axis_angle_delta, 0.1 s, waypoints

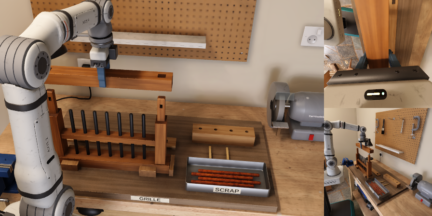R 454 18 385, 0 0 -100, 97 23 0, 50. Camera -455 -477 1001, 77 26 -58, 32 -95 1

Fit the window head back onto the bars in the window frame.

position: -1.4 -0.3 -1.1; rotation: -0.22 0.97 -0.12 0.3; gripper: 4.0
